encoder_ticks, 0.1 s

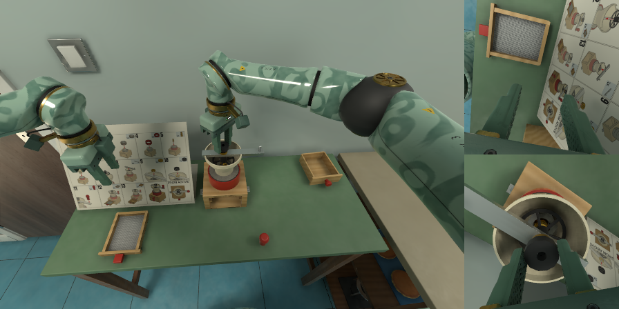R joints 94 5 -93 66 -122 105 161, 526 -6 1051, -1 0 -100, -72 70 1, 35. L joints 96 58 -98 106 -122 101 -73, 450 297 1041, 0 0 -100, 100 -1 0, 44. Torso joints 402. Base. Camera 125 -5 1439, 68 -5 -73, -7 -100 0
3112,2110,985,2796,664,3241,3884,35,3139,2705,933,3254,661,3191,1213,44,402,0,0,2048

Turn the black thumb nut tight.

3117,2110,977,2794,675,3236,3811,26,3139,2704,933,3254,661,3192,1213,45,402,0,0,2048
